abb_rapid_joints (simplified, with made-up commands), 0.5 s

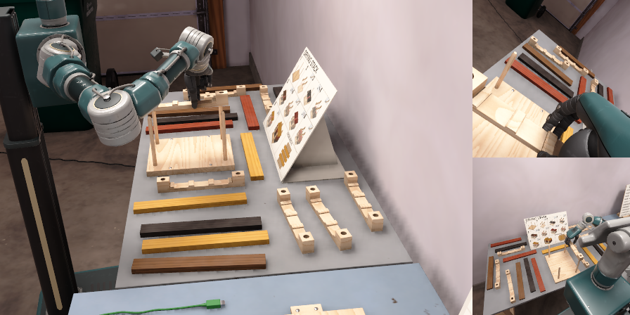R joints 71 69 -59 120 112 -74 -33, 408 -152 213, -1 0 -100, 13 99 0, 22, tips 15 30 124, 24 66 125, 5 66 125, -10 42 56, -22 41 51. Torso joints 660. Base. Camera 243 -1647 796, 16 88 -46, 98 -20 -5
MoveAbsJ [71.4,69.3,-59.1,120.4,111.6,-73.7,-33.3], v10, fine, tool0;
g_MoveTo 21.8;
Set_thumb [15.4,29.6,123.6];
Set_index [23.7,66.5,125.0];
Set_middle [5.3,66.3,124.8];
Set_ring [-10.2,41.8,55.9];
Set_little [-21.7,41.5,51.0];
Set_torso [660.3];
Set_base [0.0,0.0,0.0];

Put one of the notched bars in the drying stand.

MoveAbsJ [70.5,69.1,-59.5,120.6,111.1,-72.8,-33.7], v20, fine, tool0;
g_MoveTo 7.3;
Set_thumb [19.2,61.0,109.7];
Set_index [21.5,49.6,119.3];
Set_middle [5.0,49.7,117.9];
Set_ring [-9.9,41.7,56.5];
Set_little [-21.3,41.5,50.9];
